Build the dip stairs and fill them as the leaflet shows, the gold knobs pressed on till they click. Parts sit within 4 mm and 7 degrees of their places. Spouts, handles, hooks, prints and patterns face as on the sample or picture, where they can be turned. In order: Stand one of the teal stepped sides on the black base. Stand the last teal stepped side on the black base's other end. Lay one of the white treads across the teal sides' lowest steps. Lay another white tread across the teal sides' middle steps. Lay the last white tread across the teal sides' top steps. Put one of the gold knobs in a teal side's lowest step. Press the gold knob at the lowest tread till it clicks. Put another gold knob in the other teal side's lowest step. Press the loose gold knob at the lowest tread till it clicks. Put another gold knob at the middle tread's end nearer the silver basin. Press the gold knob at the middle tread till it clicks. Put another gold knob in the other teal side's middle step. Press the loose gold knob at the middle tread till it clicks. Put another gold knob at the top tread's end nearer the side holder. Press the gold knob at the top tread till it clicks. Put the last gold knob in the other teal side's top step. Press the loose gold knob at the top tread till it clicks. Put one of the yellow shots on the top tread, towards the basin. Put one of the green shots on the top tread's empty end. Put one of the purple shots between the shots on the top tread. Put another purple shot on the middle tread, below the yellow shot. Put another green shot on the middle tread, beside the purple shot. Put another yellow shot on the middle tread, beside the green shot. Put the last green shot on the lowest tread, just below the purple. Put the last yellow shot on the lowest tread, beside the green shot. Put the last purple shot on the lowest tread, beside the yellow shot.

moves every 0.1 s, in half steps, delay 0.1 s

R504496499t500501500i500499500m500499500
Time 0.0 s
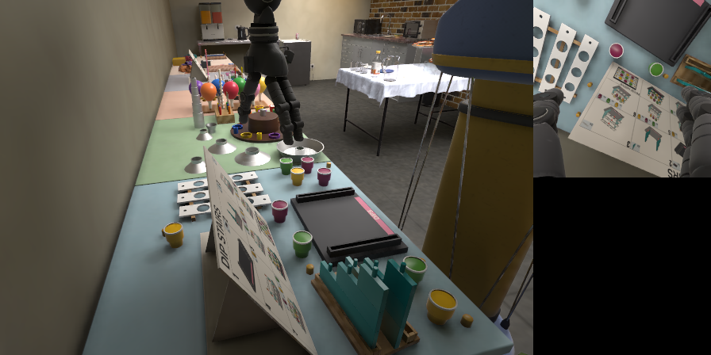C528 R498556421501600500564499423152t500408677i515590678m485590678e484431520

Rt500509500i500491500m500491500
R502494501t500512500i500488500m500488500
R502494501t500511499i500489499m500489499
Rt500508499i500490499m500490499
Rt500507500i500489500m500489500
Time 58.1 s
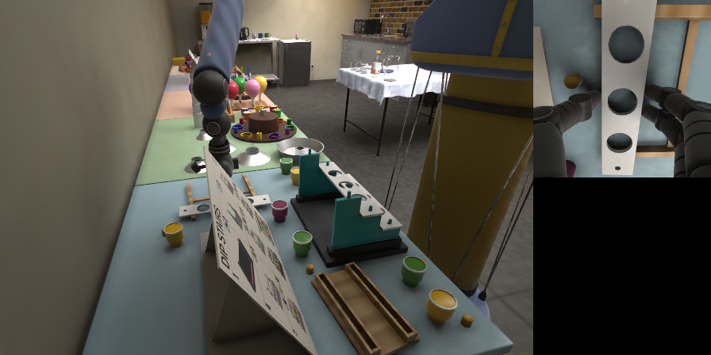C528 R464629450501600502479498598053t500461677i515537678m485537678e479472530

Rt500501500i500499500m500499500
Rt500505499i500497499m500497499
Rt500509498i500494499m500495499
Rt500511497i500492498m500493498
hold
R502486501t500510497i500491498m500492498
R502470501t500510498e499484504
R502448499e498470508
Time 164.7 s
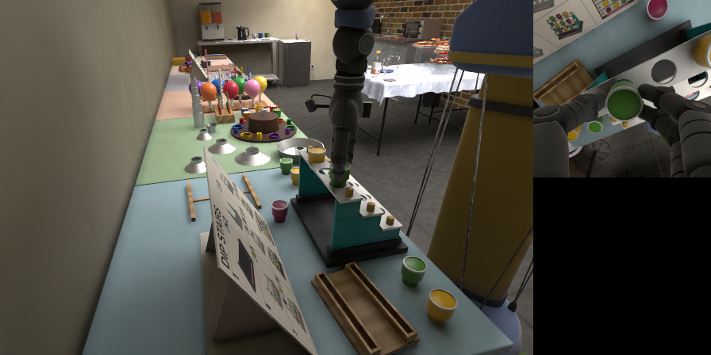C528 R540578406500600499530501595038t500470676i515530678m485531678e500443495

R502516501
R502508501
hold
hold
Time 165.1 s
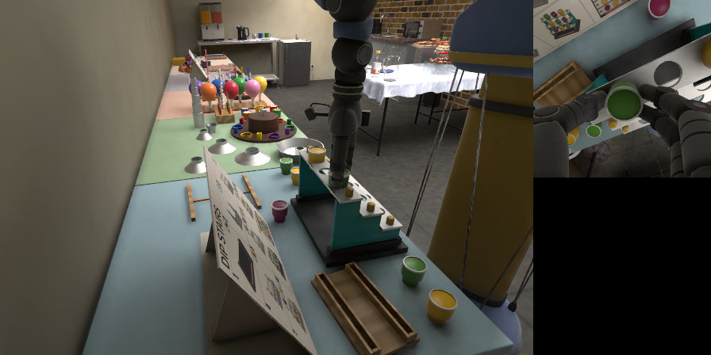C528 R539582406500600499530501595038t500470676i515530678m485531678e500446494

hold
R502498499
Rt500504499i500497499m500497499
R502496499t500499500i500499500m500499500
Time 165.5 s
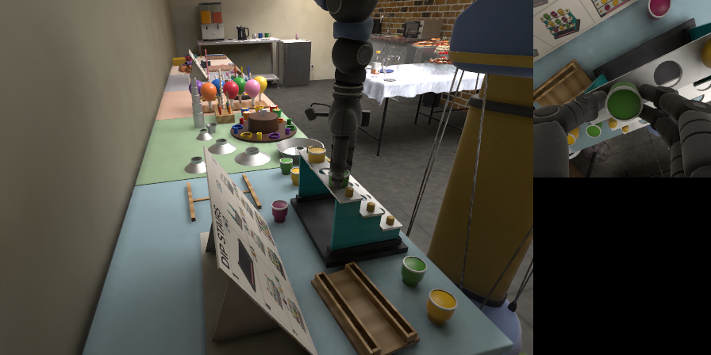C528 R539582406500600499530501595038t500470676i515530678m485531678e500446494

Rt500498500i500501500m500502500
Rt500497500i500503500m500503500
Rt500497500i500504500m500504500
hold
Rt500498500m500501500
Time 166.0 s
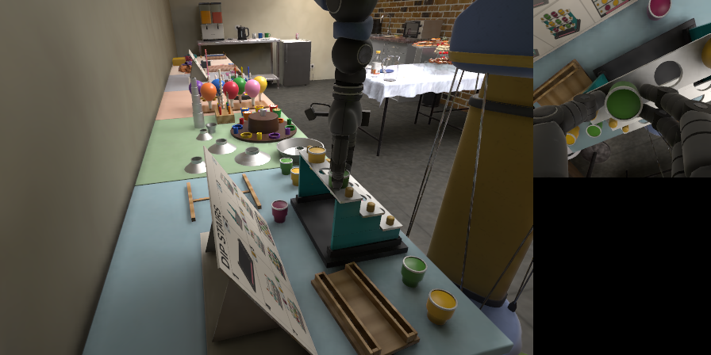C528 R539582406500600499530501595044t500466677i515533678m485533678e500446494

R502490499
R502480499e502488501
R502462501e500474508
R501442502
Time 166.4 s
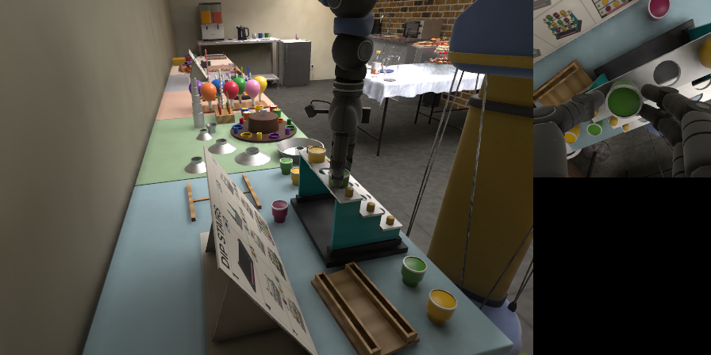C528 R539580406500600499530501595048t500465677i515534678m485535678e500445494

R485438514t500495500i500504500m500504500
R459456538502502501500
R435474556501504498500
R426500565501504498500t500499500e499500592
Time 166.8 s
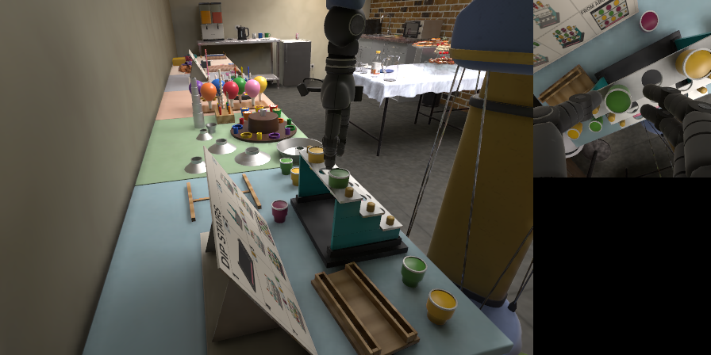C528 R531569413500600499531501595055t500460677i515538678m485538678e500438507

R423520567e502510578
R427532562502504501500e501520571
R435544556e502528557
R445560550502504501500e501534546
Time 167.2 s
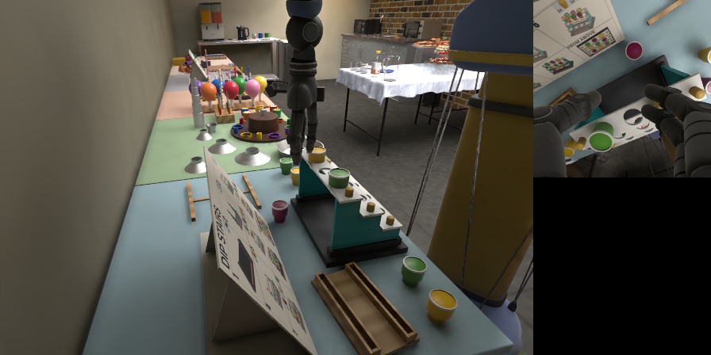C528 R517575425501600499533501594056t500460677i515538678m485538678e500439519

R454568541
R465578531
R477584522
R487584515
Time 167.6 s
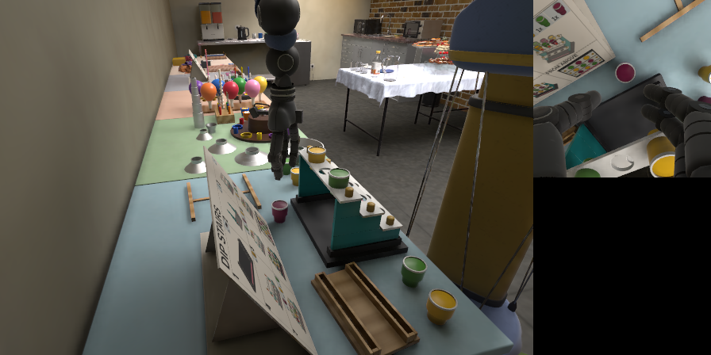C528 R508590433501600500535500594056t500460677i515538678m485538678e500447525

R496582507
R499580502e500562492
R502564501e502562499
R504544501
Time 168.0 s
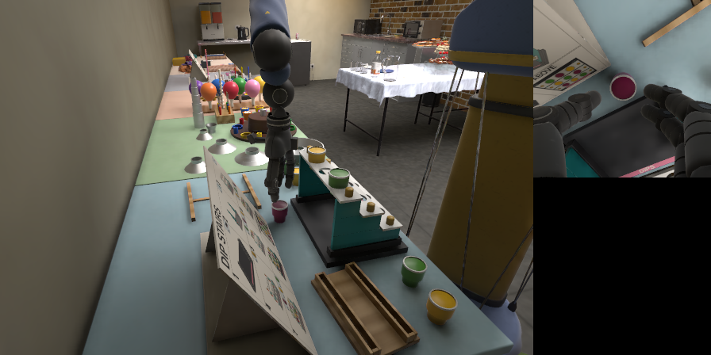C528 R506608434501600500535500594056t500460677i515538678m485538678e500458523

R502522501
hold
hold
hold
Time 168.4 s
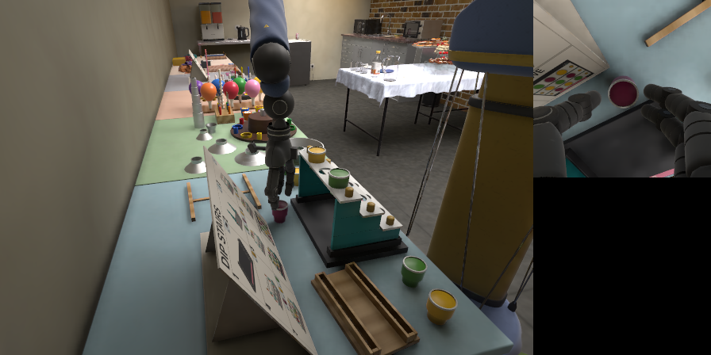C528 R506613434501600500535500594056t500460677i515538678m485538678e500464523

hold
R504506501
R504516501500502500500
R504526501
R502530499
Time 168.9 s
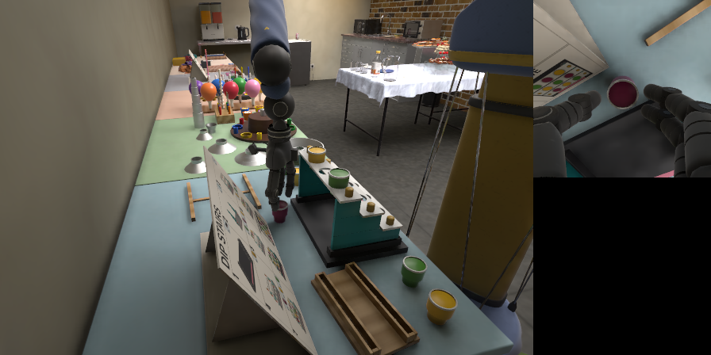C528 R506615435501600500535500594056t500460677i515538678m485538678e500465523

R502528499
R502522499t500504500i500496500m500496500
R502510499t500505500i500495500m500495500
R502502501t500505500i500495500m500495500
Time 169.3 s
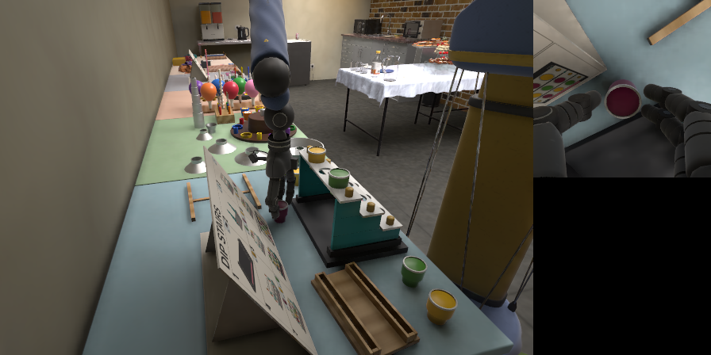C528 R506621434501600500535500593055t500461677i515538678m485538678e500469521

R502498501t500505500i500495500m500495500
Rt500505500i500495500m500495500
Rt500505500i500495500m500495500
Rt500501500i500495500m500495500
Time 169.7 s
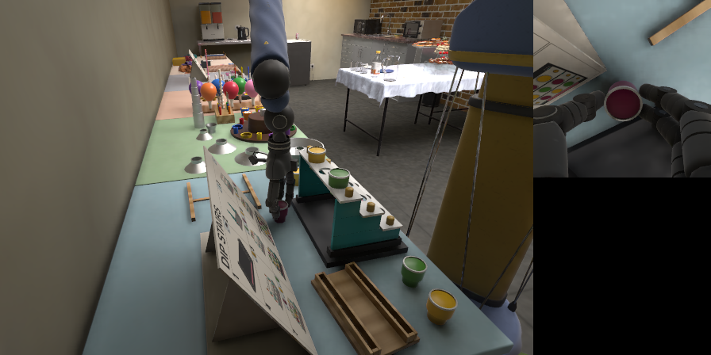C528 R506622435501600499535500593042t500467677i515531678m485532678e501469521

Rt500503499i500498499m500498499
Rt500506498i500497499m500497499
R502496499t500510497i500495498m500495498
R502486499t500509498
R502470499i500494498
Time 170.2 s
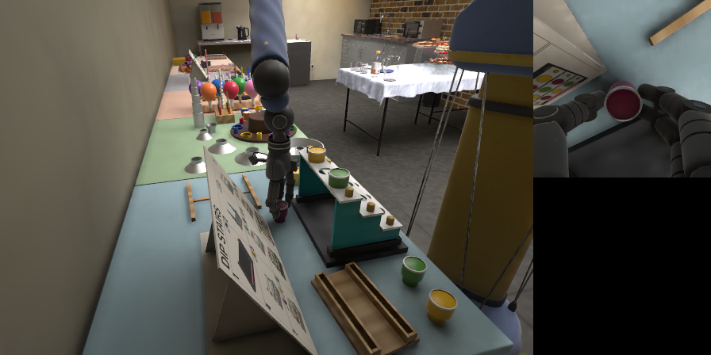C528 R506622434501600499535500593039t500469676i515530678m485530678e501469521

R504444501m500494499
R504422501e498458520
R502404501i500494499e499450525
R504394499e500448527
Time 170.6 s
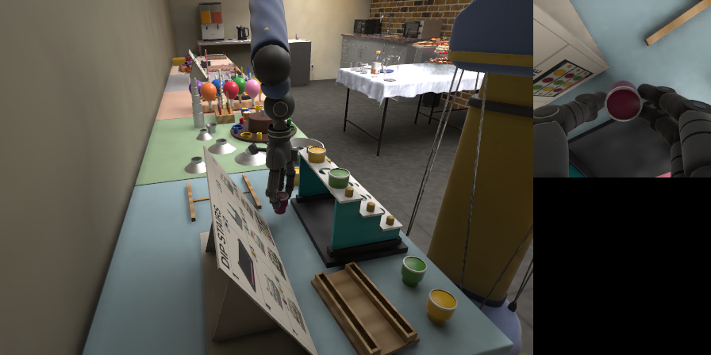C528 R506612434500600499535501593038t500469676i515530678m485530678e500464524

R509390497500502500500e500444521
R514388494500504500500
R526392489502508501500
R542398486502514499500
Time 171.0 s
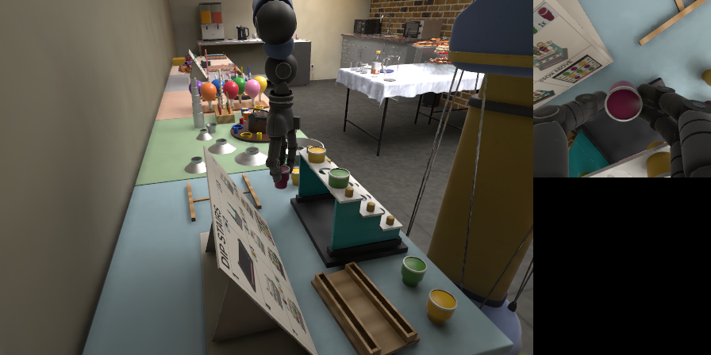C528 R507590434500600498537502593038t500469676i515530678m485530678e501452530

R559410478502520499500
R573422472501524498500e499468475
R587442468501528498500
R592460465500530500500
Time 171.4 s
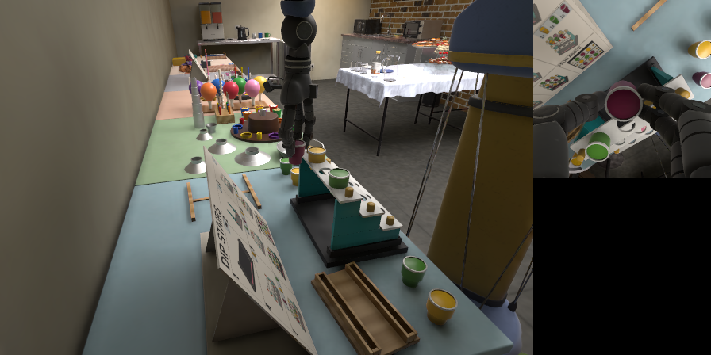C528 R518571430500600499549501587038t500469676i515530678m485530678e501444529

R582498470502528499500
R561528479502522499500
R533538487
R514530496e497518495
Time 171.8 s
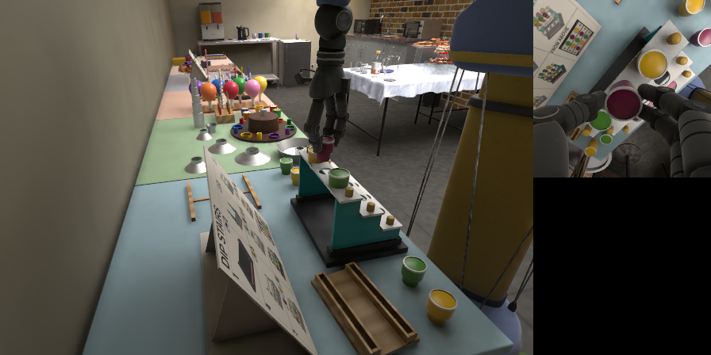C528 R534569424500600500565500576038t500469676i515530678m485530678e500444518

R504514501498500499500e500510506
Re500502506
hold
R505496497
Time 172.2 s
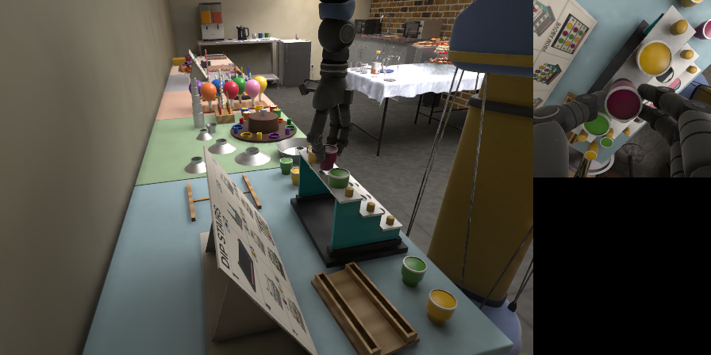C528 R536574424500600500566500575038t500469676i515530678m485530678e499447516

R504502499
R502502499
R502506499
R502510499
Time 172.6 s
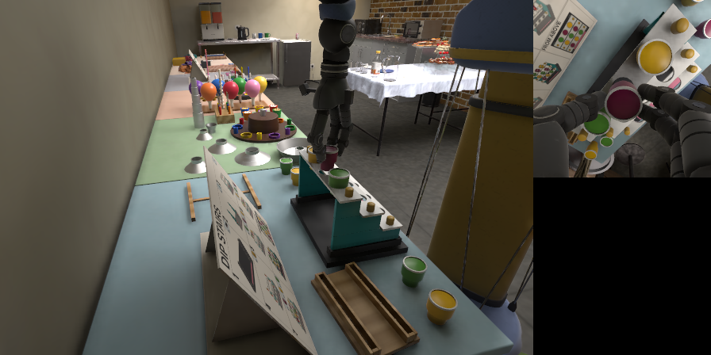C528 R536575424500600499566500575038t500469676i515530678m485530678e499447516

R502514501
R504518501
R504520501
R504520499
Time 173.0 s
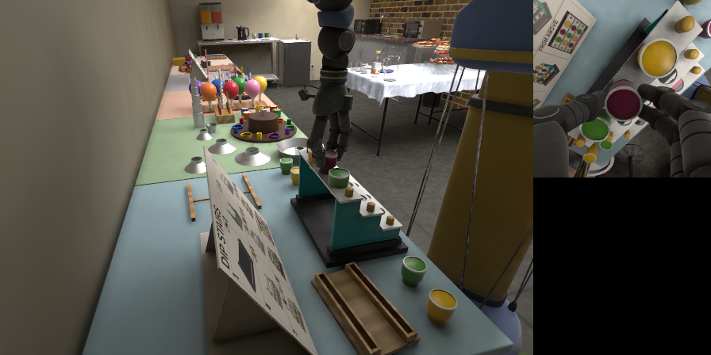C528 R536578424500600499566500575038t500469676i515530678m485530678e499449515

R502516499
R502508499
hold
R504498501
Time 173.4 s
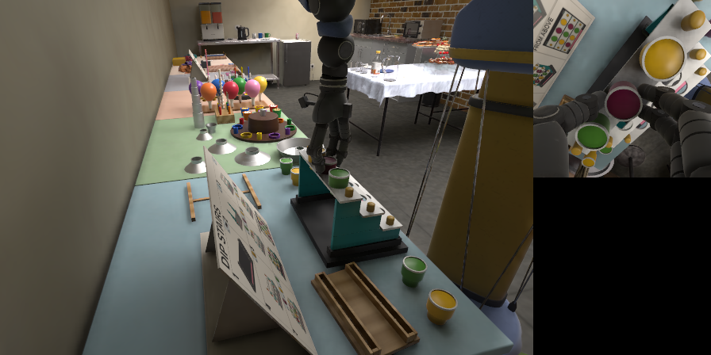C528 R536582424500600499566500575038t500469676i515530678m485530678e499451515

hold
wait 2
R502496499t500504499i500497499m500497499
R502494499t500499500i500499500m500499500
Rt500498500i500502500m500502500
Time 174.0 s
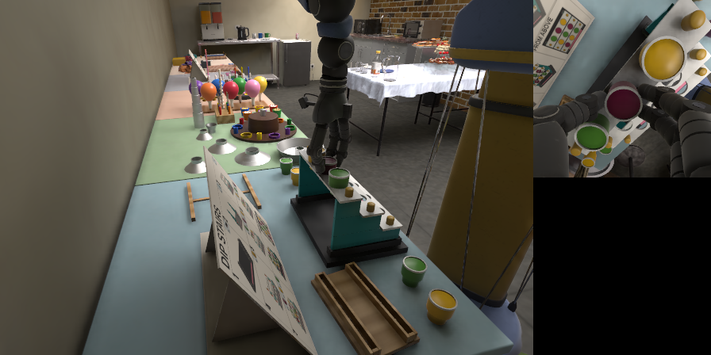C528 R536582424500600499566500575038t500469676i515530678m485530678e499451515

Rt500497500i500503500m500503500
Rt500497500i500504500m500504500
hold
R502496499
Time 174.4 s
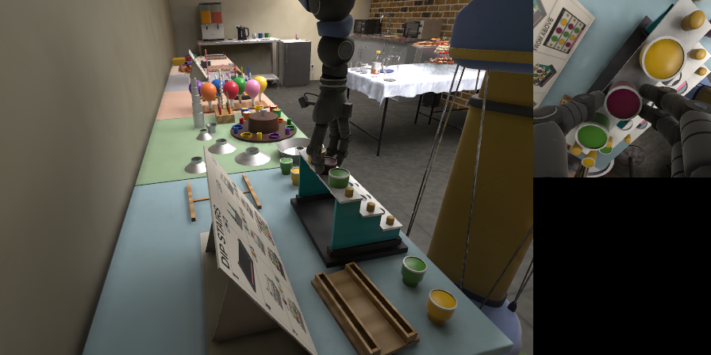C528 R536582424500600499566500575046t500465677i515533678m485533678e499451515

R502484499
R502470501t500496500i500504500m500504500
R503446503i500505500
R505430510500498500500t500496500i500504500
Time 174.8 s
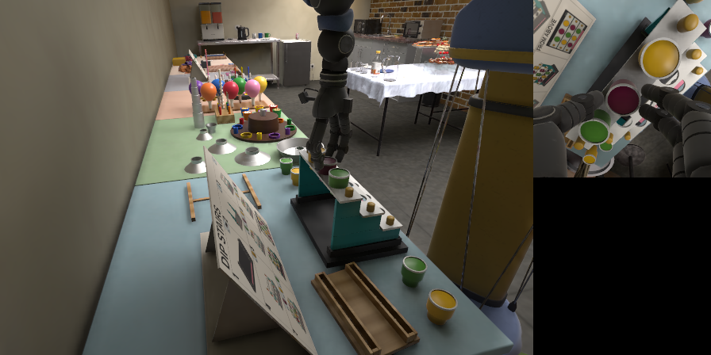C528 R535578424500600499566500575051t500463677i515536678m485536678e499450515

R512428537500492500500
R517444570502486501500
R521478596502480501500
R523510605500478500500
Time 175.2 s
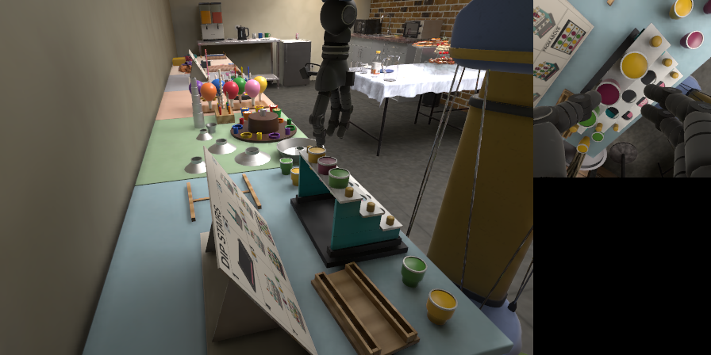C528 R538565437500600499559501581056t500460677i515538678m485538678e501443531

R523526609500476500500
R526530608502476501500e527522611
R525532604502478501500e531522605
R524536601502478501500e536526609
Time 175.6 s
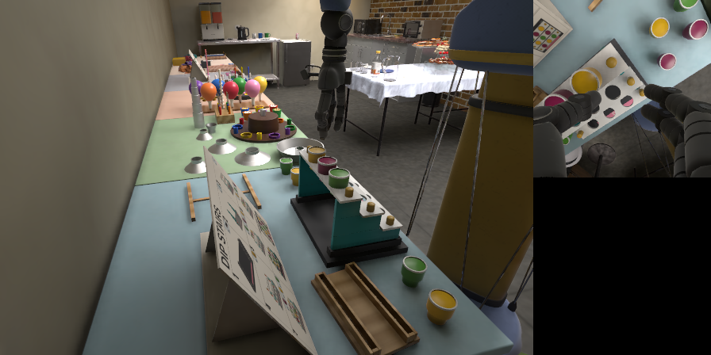C528 R542571457500600498546502589056t500460677i515538678m485538678e505447548

R523542597502480499500
R523558590502482499500
R518570579500484500500
R513578562500486500500
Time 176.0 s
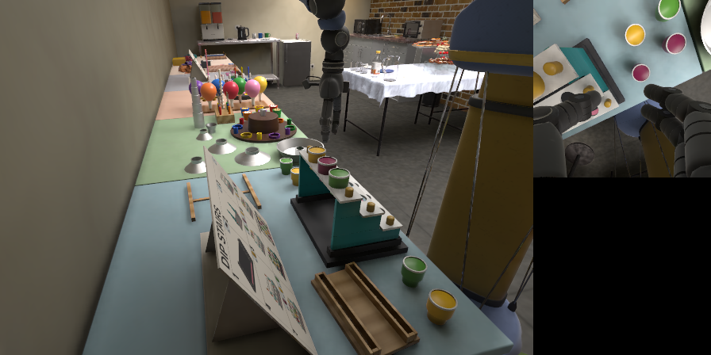C528 R546582476500600499533501595056t500460677i515538678m485538678e512453568

R511584545500490500500
R510588530499492502500e510530516
R507588519
R503582509
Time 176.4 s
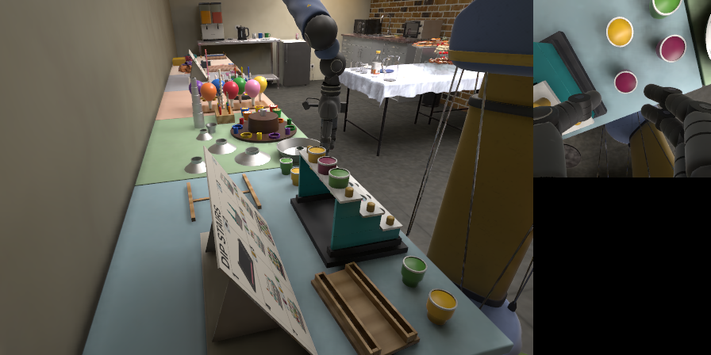C528 R548601485500600499525501597056t500460677i515538678m485538678e516461575

R503560505500500500500e504536499
R504536501e509534511
R504516499e509520513
hold
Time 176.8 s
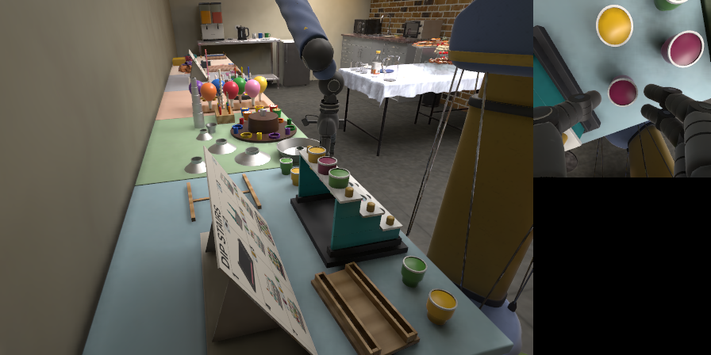C528 R548613487500600500525500597056t500460677i515538678m485538678e515468573

hold
R502496499
R502498499
R502506499
R502514499
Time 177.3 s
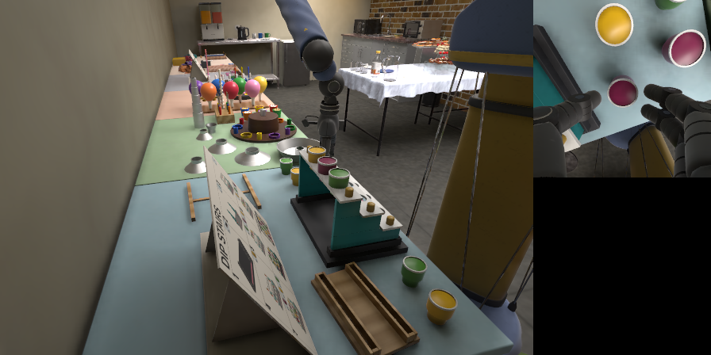C528 R548613486500600499525501597056t500460677i515538678m485538678e516469574

R502524499
R502530501
R502530501
R502522501t500504500i500496500m500496500
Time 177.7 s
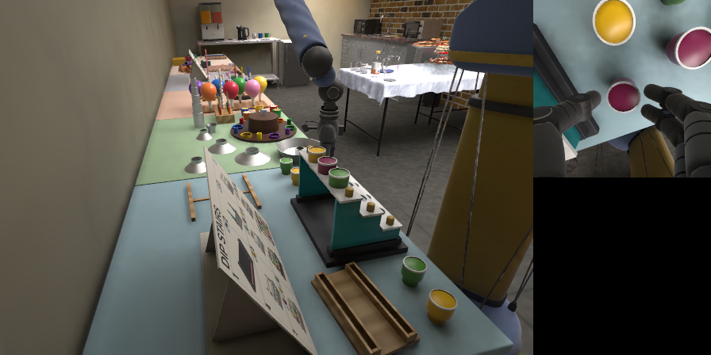C528 R548619486500600499525501597056t500460677i515538678m485538678e515472571

R504510501t500505500i500495500m500495500
R502502499t500505500i500495500m500495500
Rt500505500i500495500m500495500
Rt500505500i500495500m500495500
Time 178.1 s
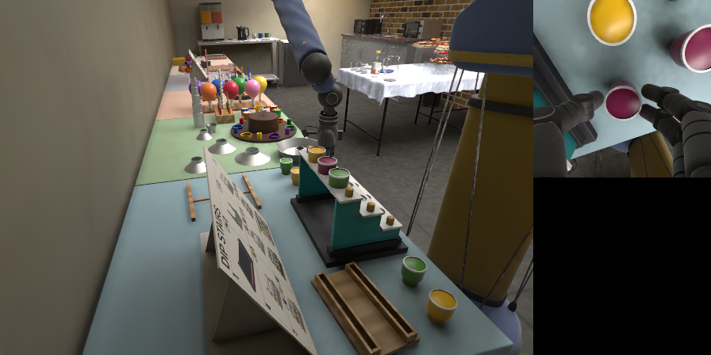C528 R548622486500600499525501597047t500464677i515534678m485534678e515473571

Rt500505500i500495500m500495500
Rt500501500i500495500m500495500
Rt500502499i500498499m500498499
Rt500506498i500497499m500497499
Rt500510497i500496498m500495498
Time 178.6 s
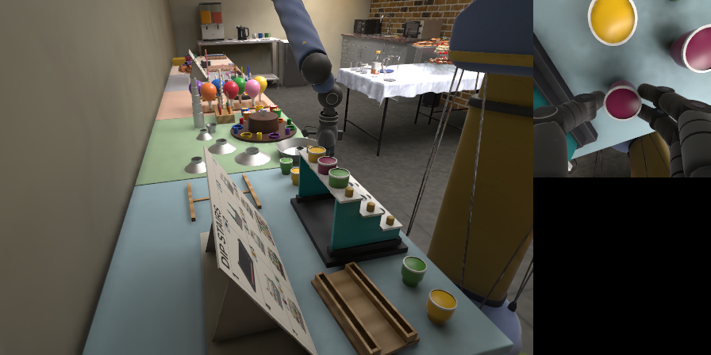C528 R548622486500600499525501597040t500467677i515530678m485530678e515473571

R504486501i500495499
R504472501t500508498i500494498m500494498
R502448499
R502426499e508464523
